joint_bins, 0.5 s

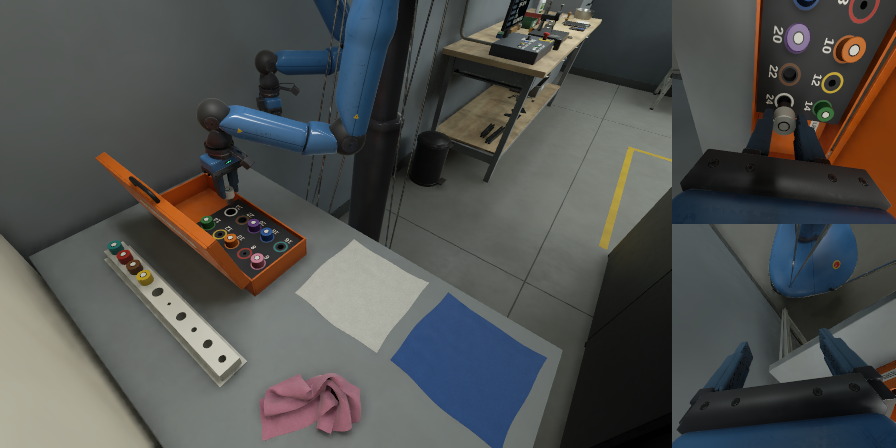R joints -3 -41 137 0 -96 3, 191 -211 132, 0 0 -100, 0 100 0, 94. L joints -17 -1 109 4 -105 -47, 419 99 137, 3 -7 -100, 91 42 0, 31. Torso joints 845. Base. Camera 474 871 701, -33 -64 -69, -90 43 4

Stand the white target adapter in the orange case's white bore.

129 128 128 128 128 127 255 125 129 107 127 149 130 0 128 128 128 128
